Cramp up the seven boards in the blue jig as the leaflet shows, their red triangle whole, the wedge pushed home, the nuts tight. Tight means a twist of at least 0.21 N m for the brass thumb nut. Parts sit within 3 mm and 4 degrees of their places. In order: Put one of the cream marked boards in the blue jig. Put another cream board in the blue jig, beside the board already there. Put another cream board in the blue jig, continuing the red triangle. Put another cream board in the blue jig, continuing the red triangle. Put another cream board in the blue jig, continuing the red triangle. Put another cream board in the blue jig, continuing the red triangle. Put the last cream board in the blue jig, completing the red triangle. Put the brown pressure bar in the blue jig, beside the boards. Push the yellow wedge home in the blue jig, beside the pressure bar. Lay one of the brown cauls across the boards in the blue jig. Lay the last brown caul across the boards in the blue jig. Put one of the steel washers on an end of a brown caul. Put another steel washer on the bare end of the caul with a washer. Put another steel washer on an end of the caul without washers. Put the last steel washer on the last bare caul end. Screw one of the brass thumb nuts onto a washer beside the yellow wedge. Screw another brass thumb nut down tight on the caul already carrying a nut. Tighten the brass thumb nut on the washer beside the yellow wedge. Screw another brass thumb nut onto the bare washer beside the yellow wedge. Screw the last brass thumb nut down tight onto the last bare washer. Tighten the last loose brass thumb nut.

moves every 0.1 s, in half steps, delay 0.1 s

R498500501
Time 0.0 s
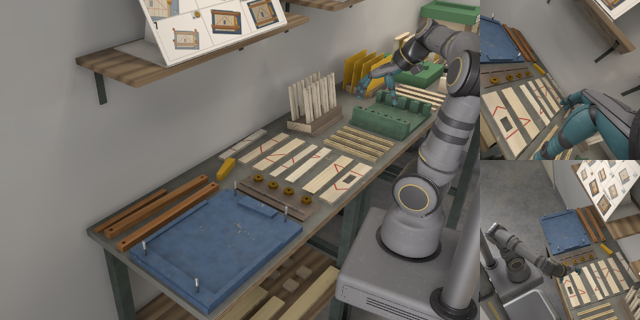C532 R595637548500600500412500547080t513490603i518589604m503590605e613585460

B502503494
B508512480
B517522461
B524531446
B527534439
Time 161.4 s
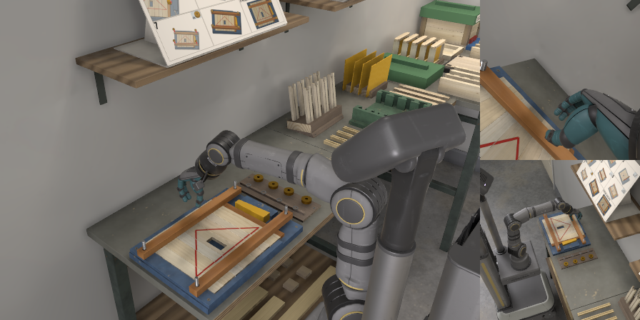C532 R469678486500600500424500565028t512519604i518560605m504560606e556634428

hold
hold
hold
R499500503
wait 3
Rt500499500i500501500
Rt500496501i499505501m500497498
Rt500488502i498514502m500485488
Rt500478500i496522500m501479475
Rt501476498i496522497m501482464
Rt501482498i497515497
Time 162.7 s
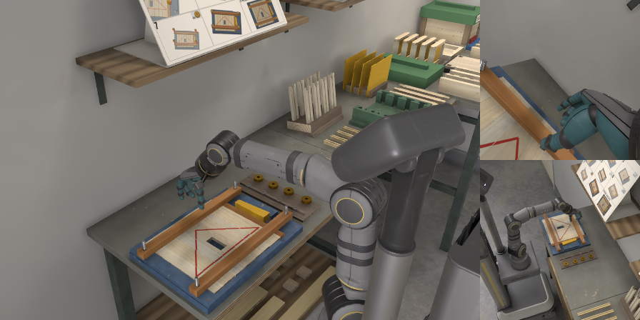C532 R469678486500600500424500565044t512503606i515578607m504541586e556634428

hold
Rm500499495
Rm501500496
hold
R503500505t500507501i500493501
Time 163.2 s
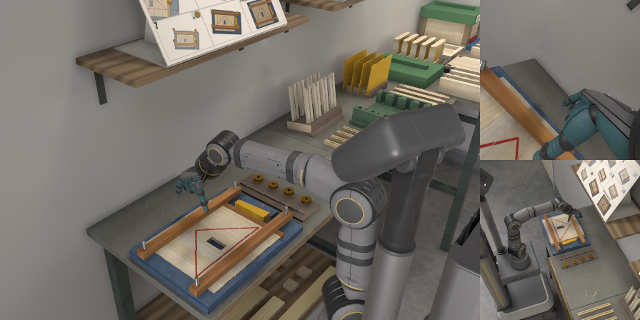C532 R469678486500600500424500565060t513490603i513589604m505536563e556634428

R519502524t500510499i500487496
R540502551t500513493i500485489
R564504580t500513487i500488487
R580504602t500510488i501490491
R590506612t500511493i501490497
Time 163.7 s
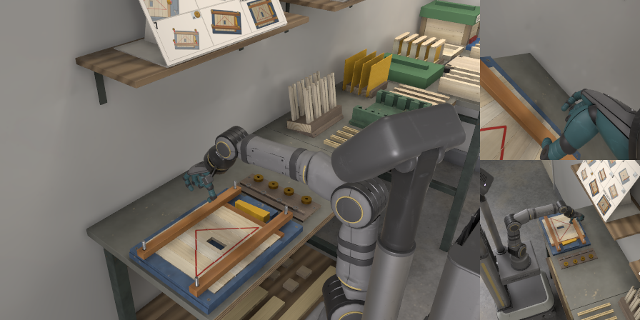C532 R477678496500600500424500565031t514508593i513568592m506536562e557635429

R594506618t500510497
R595506620t500505499i500495500
R595506620t500502500i500496500
R593512617t500501500e428516536
R586520609e430522547
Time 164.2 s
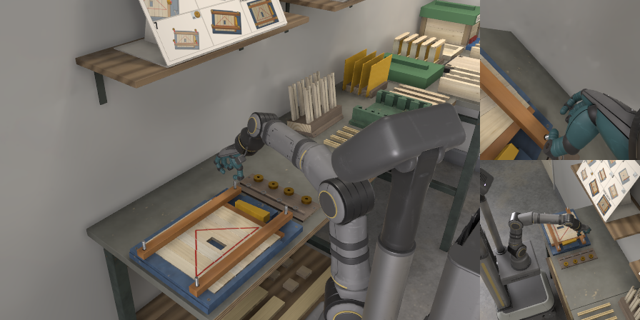C532 R494680517500600500424501565018t513517591i514559592m506536562e551635431

R572534590t501504500e443524548
R556546569t500502499i500497499
R535550542t500501500i500500499
R516546523t500501500i500498500
R505532509i500501500
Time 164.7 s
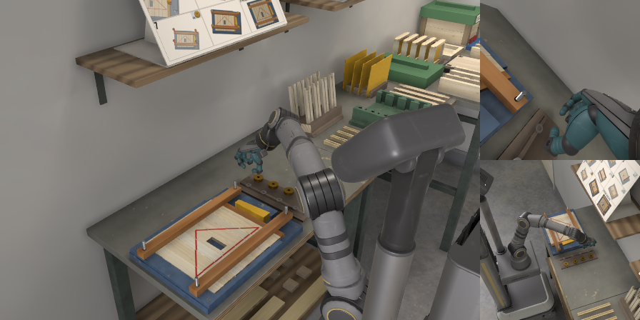C532 R506687532500600500424500565015t514520590i514557591m506536562e540639440

Ri500501501
hold
hold
hold
R498520492
R497540483
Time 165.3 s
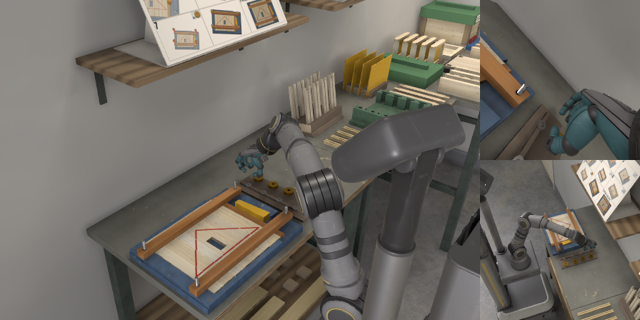C532 R506690533500600500424500565014t514521590i514558592m506536562e539640441

R497552483
R498548489
R499532498
hold
hold
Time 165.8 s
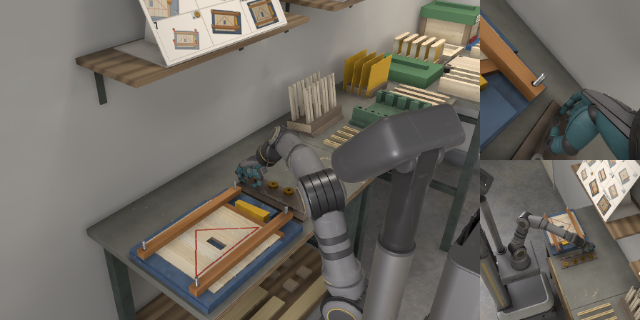C532 R506698531500600500424500565014t514521590i514558592m506536562e540639440

hold
Rt500503500i500497500
Rt501505500i501495500
hold
Ri500496500
Rt500502500i500496500
Ri500496500
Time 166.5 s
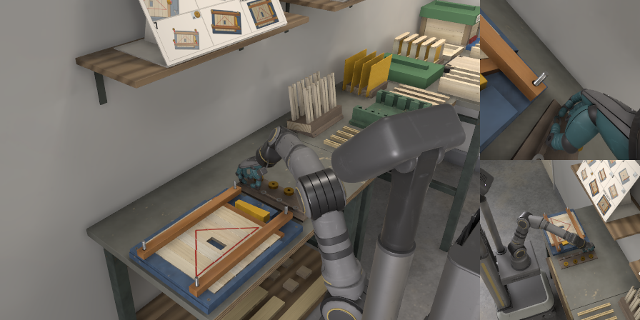C532 R506699531500600500424500565006t515525590i515552591m506536562e540639440

Rt500502500i500496501
Rt500499500i500500501
R500502500t500501499i500498499m500500499
Rt501504497i501496497m500500497
R500498500t501505497i501495497
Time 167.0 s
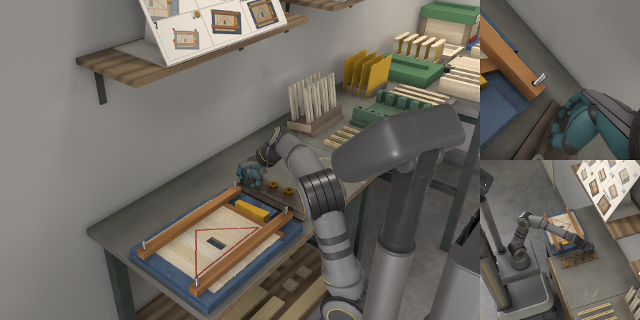C532 R506699531500600500424500565005t514526591i515550592m506536562e540639440

R500474500m500500497
R498444497t500506498i501494498m500500497
R490410487
R477392474m500500497
R457400451
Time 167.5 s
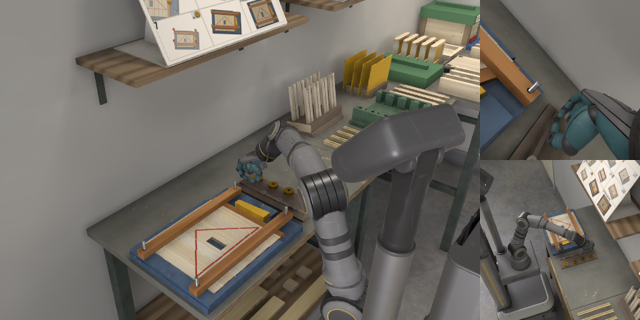C532 R505692530500600500424500565004t515526590i515549592m506536557e541639439

R439420429
R422450409i501494497m500500498
R414474400
R410490393
R408498394m500501499
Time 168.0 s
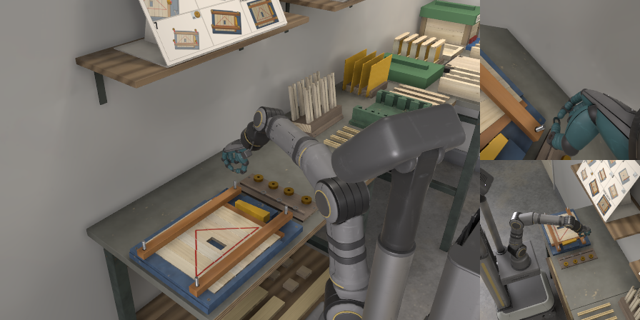C532 R492677514500600500424500565004t515526590i515549592m506536554e553635431

R407498392
R407500392
R407498392
R407500392
R407500392498500501500
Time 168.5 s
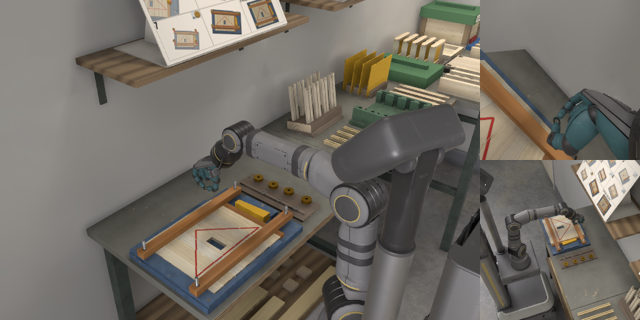C532 R474677493500600501424500565005t515526590i515549592m506537553e556635428

R407500392
R409500391
R408500394
R413504398
R417510405
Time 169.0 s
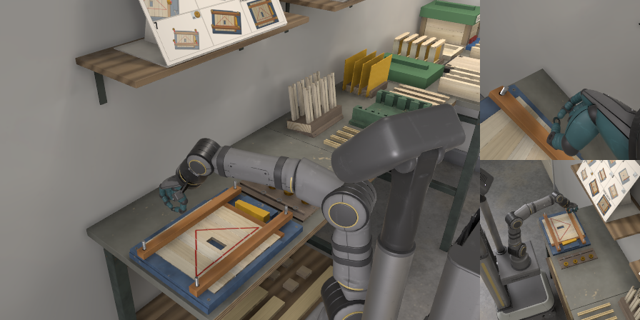C532 R457677473500600500424500565005t515526590i515549592m506537553e550635427

R430520418
R445528435
R465534458
R482532478i501495497m500501499
R493524492t500503499i501497498
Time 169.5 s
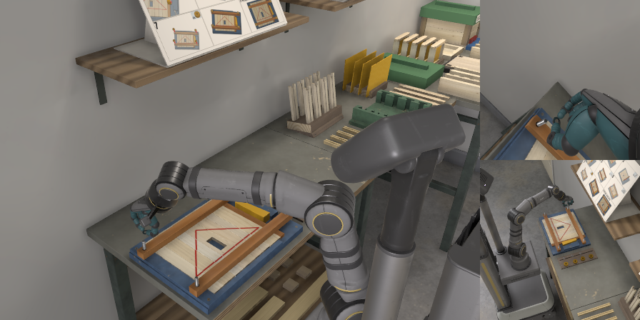C532 R444681457500600500424500565005t515526590i515549592m506537553e542637424

Rm500500501
Rm500499502
Rm500499503
R501500502i500498499
hold
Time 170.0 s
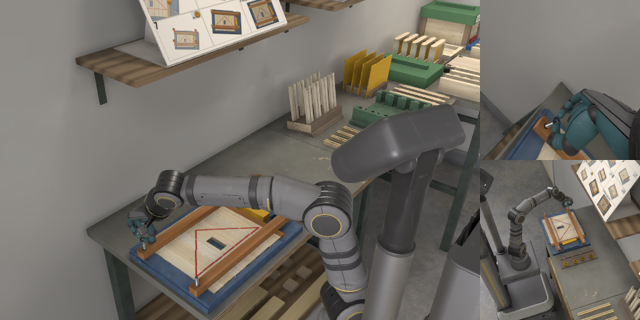C532 R443684456500600500424500565005t514525591i516549591m506537555e541637424

hold
hold
hold
R499502503
R499506503
R498506504
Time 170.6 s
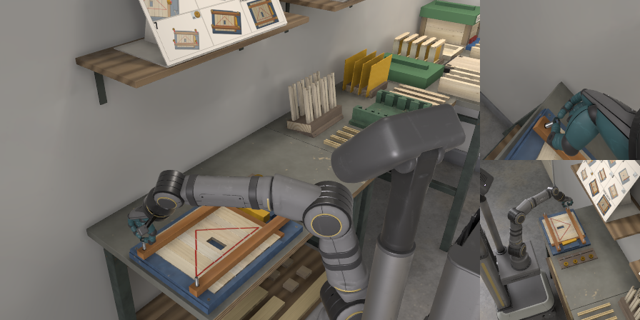C532 R443684456500600500424500565005t514526591i515549591m506537556e541637424

R498506504
R498504501
hold
R502502499
R503502501
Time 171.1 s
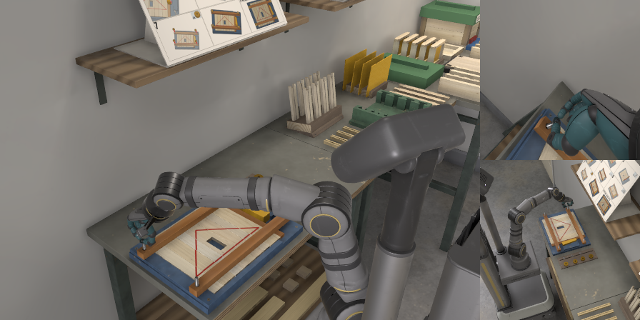C532 R442685456500600500424500565005t514526591i515549591m506537556e541637423

hold
R502502503
R500502504
hold
R499502503
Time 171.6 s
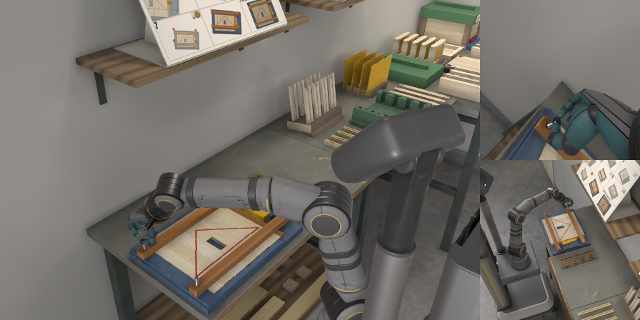C532 R443686456500600500424500565005t514526591i515549592m506537556e541637424

R500502500
hold
hold
hold
R501508502
R501514502
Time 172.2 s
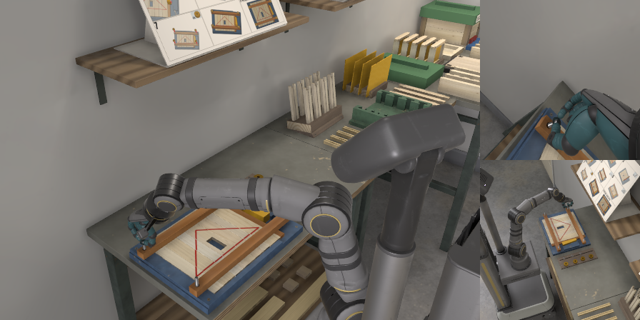C532 R443686456500600500424500565005t514526591i515549592m506537556e541637423

R501522502
R501522502
R500520500
R500516500
hold
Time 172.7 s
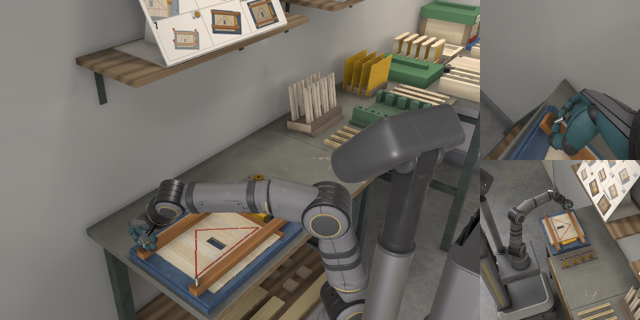C532 R443690456500600500424500565005t514526591i515549592m506537556e541637423

hold
R501502502
hold
hold
Rt501503499
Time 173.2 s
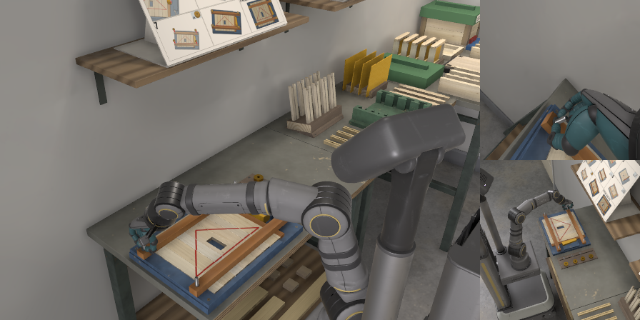C532 R443691456500600500424500565005t514526591i515549592m506537556e541637423

Rt500502499i500499499
Rt499500500i500500501
Rt500499500i500501500
Rt500498500i500502500
R499494503t500497500i500503500
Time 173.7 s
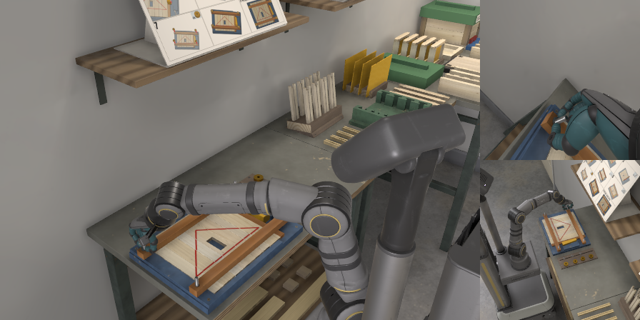C532 R443691456500600500424500565006t514525591i515550591m506537556e541637423

R501482502t500496500i500504500
R501468502t500495500i499507500m500500503
R500454500t500497500m500499504
R505446509t500499500m500500505
R514440524
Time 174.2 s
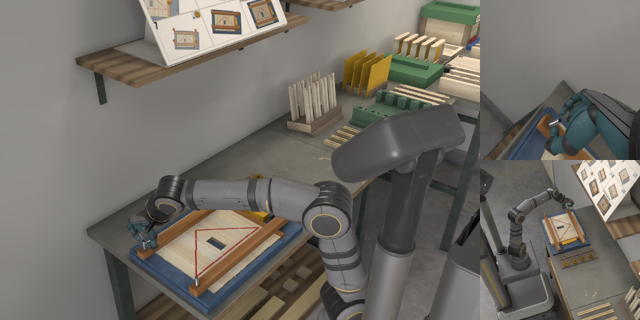C532 R443686456500600500424500565014t514520590i514558592m506536559e541637424

R533444550m499500502
R554456582
R570472605m500500501
R580488622
R585496626
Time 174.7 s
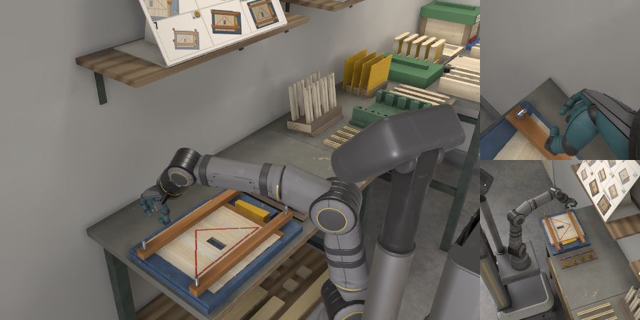C532 R451677469500600500424500565014t514521590i514558592m505537562e545636426

R588498624
R595500620
R601498614
R607500608
R613500603
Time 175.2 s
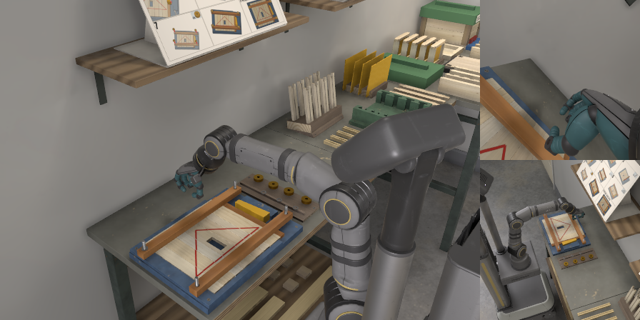C532 R471677495500600500424500565014t514521590i514558592m505537562e552635429

R619500597
R625500588
R628500582
R632500577
R631508571
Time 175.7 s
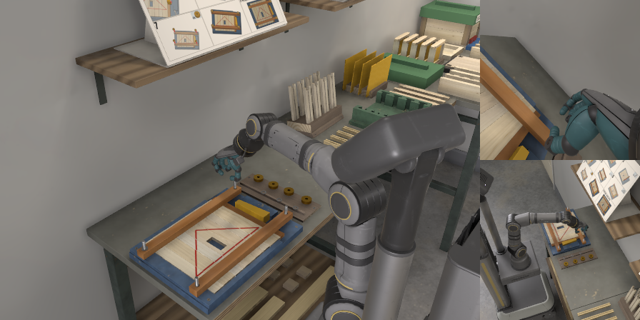C532 R493677511500600500424500565014t514521590i514558592m505537562e556635430

R626520567
R606538556
R580556543
R549562527502500499500
R524558513
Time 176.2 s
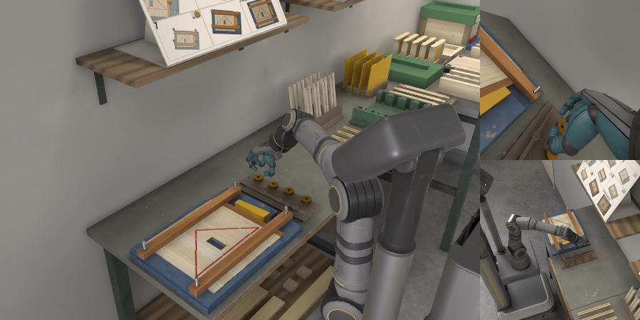C532 R515683523500600500424500565014t514521590i514558592m505537562e555635432

R510542505
R501524502
R498512501
R498504501
hold
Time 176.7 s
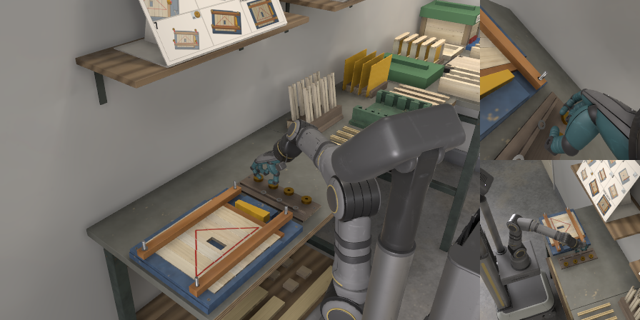C532 R517690524500600501424500565014t514521590i514558592m505537562e555635433

hold
R496520493
R493540488
R493552488
R496548493
R498532497
